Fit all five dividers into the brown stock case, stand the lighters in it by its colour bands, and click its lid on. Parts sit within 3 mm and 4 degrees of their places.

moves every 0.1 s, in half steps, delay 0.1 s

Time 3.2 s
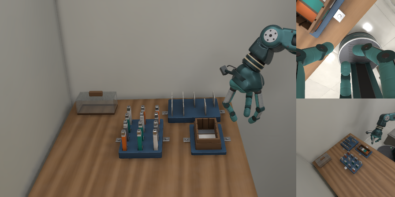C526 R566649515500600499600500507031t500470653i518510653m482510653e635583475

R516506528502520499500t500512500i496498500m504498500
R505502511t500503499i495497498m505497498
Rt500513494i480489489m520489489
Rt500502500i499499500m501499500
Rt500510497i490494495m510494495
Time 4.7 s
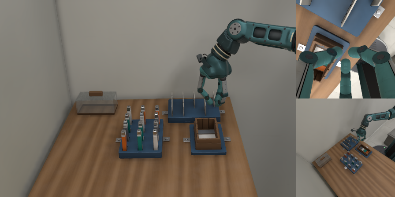C526 R545650546500600500600500494013t500485653i513507652m487508652e615583500

B560500503
B553500502
B543500502
B532500501
B520500501
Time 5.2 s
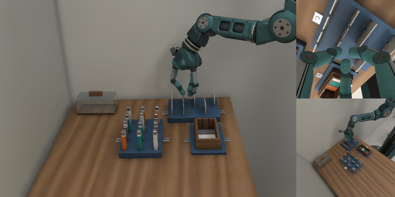C526 R525651567501600500600499495013t500485653i513507652m487508652e595583523

B508500500
hold
hold
hold
hold
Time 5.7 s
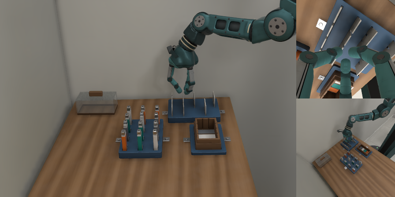C526 R524650568500600500600500495013t500485653i513507652m487508652e591583526

hold
hold
hold
hold
R501514497
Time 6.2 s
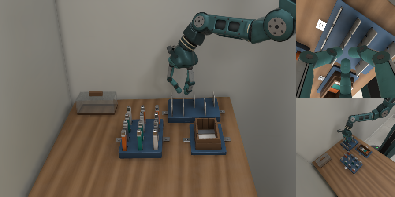C526 R523650569500600500600500495013t500485653i513507652m487508652e591583526

R500530496
R499536498
R500534500
R500520500
R500506500
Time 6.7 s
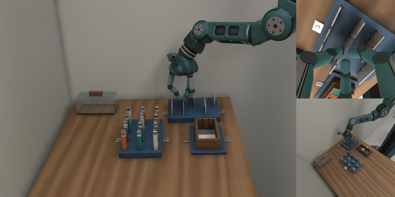C526 R524658568501600500600499495013t500485653i513507652m487508652e591583527

hold
hold
R498506501t500506500i497498501m503498501
R498512501
Rt500506499i496498500m504498500
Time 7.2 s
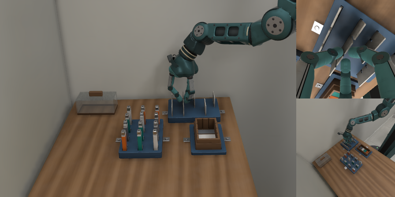C526 R523658568500600500600500495012t500486653i512507652m487508652e590583527

R500502500501502502500t500502500i495497500m505497500
Rt500501499i495497499m501499499
R500502500500500500500t500504498i496498498m503498498
Rt500509496i493496495m508495495
R501496502t500512494i488493492m512493493
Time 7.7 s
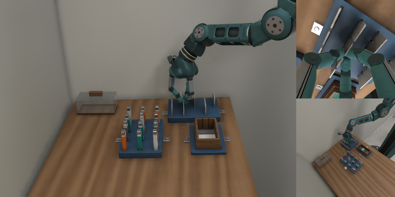C526 R523659568500600500600500495004t500489653i508505653m491505652e590582527

R501478502t500512493i488492491m512492492
R501460497i488493492m511493493
R505450484t500511494m510493494
R513450467i490493493m509494494
R522462440499500503500
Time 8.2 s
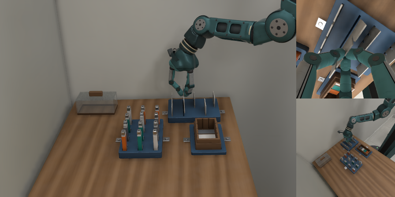C526 R524651566499600500600501495001t500490652i507504651m493504651e592584525

R531478418
R536490406t500512494i490493493m509493494
R534498405501500502500i490493493m509493494
R534504405i490492493m509493494
R535506407499500503500i491492493m509493494
